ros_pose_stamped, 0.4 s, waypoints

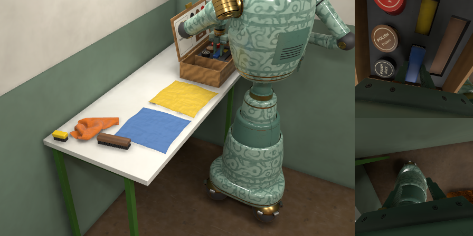R 106 -291 32, 0 0 -100, -77 -64 0, 64. L 389 37 83, 0 0 -100, -82 -57 0, 31. Base. Camera -1387 1198 1075, 73 -37 -57, -45 -89 0
right_pose: {position: {x: 0.1058, y: -0.2910, z: 0.0322}, orientation: {x: 0.907, y: -0.422, z: 0.000, w: 0.001}}
right_gripper: {position: 0.0640}
left_pose: {position: {x: 0.3887, y: 0.0369, z: 0.0828}, orientation: {x: -0.887, y: 0.463, z: 0.003, w: 0.001}}
left_gripper: {position: 0.0308}
base: {forward: 0.0000, left: 0.0000, turn_left: 0.000}

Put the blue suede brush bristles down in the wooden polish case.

right_pose: {position: {x: 0.1060, y: -0.2909, z: 0.0323}, orientation: {x: 0.907, y: -0.422, z: 0.000, w: 0.001}}
left_pose: {position: {x: 0.3888, y: 0.0369, z: 0.0825}, orientation: {x: -0.887, y: 0.463, z: 0.002, w: 0.001}}
left_gripper: {position: 0.0458}
